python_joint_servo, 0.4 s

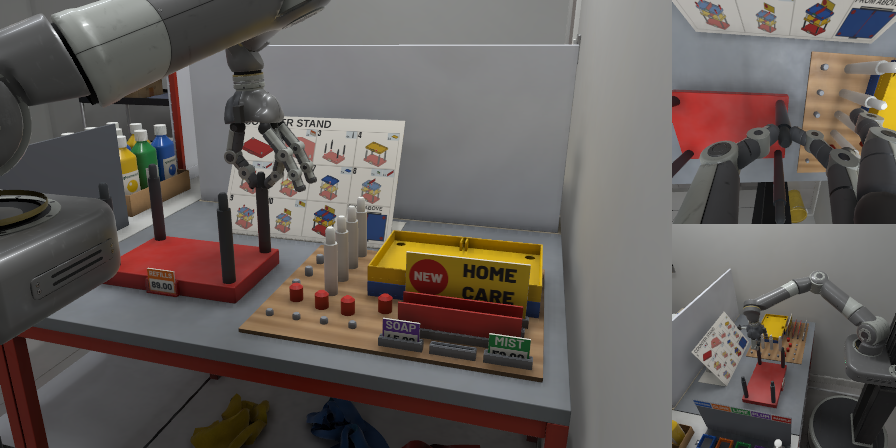R joints 43 69 76 89 -100 96 102, 672 -18 192, 1 -7 -100, -1 -100 7, 11, tips 0 -18 175, 30 95 176, 0 16 177, -30 95 176. Torso joints 823. Base. Camera -369 -525 491, 90 30 -33, 31 -95 -1
arm.servo_j([0.755, 1.207, 1.329, 1.547, -1.754, 1.670, 1.788])
arm.gripper.move(0.011)
arm.move_thumb(0.000, -0.018, 0.175)
arm.move_index(0.030, 0.095, 0.176)
arm.move_middle(0.000, 0.016, 0.177)
arm.move_ring(-0.030, 0.095, 0.176)
torso.move(0.823)
base.move(0.000, 0.000, 0.000)

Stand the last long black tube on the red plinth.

arm.servo_j([0.749, 1.239, 1.318, 1.544, -1.775, 1.659, 1.798])
arm.gripper.move(0.000)
arm.move_thumb(0.000, -0.005, 0.170)
arm.move_middle(0.000, -0.003, 0.168)
arm.move_ring(-0.030, 0.094, 0.176)
torso.move(0.822)
